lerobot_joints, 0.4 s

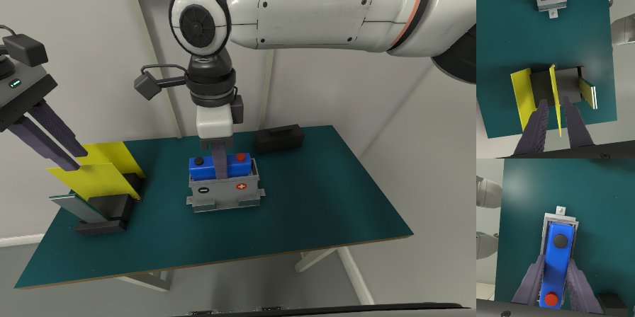R joints 109 10 -94 94 109 -88 -11, 396 22 141, 0 0 -100, 100 8 0, 35. L joints 139 61 -125 110 -66 92 -43, 398 315 179, 0 0 -100, -100 -7 0, 26. Torso joints 348. Base. Camera 149 -4 444, 66 -3 -75, -5 -100 0
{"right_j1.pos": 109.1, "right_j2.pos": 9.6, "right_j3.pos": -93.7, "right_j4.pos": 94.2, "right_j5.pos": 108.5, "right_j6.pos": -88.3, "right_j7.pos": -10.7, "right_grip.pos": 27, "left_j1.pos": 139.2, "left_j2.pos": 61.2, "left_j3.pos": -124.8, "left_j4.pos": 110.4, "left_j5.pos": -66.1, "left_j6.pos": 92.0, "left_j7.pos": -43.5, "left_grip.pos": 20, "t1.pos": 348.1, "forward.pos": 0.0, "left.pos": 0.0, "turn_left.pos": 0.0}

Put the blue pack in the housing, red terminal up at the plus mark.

{"right_j1.pos": 109.0, "right_j2.pos": 9.6, "right_j3.pos": -93.7, "right_j4.pos": 94.1, "right_j5.pos": 108.5, "right_j6.pos": -88.3, "right_j7.pos": -10.8, "right_grip.pos": 39, "left_j1.pos": 137.7, "left_j2.pos": 62.9, "left_j3.pos": -125.7, "left_j4.pos": 112.3, "left_j5.pos": -69.0, "left_j6.pos": 90.2, "left_j7.pos": -43.2, "left_grip.pos": 20, "t1.pos": 348.3, "forward.pos": -0.1, "left.pos": 0.0, "turn_left.pos": 0.0}
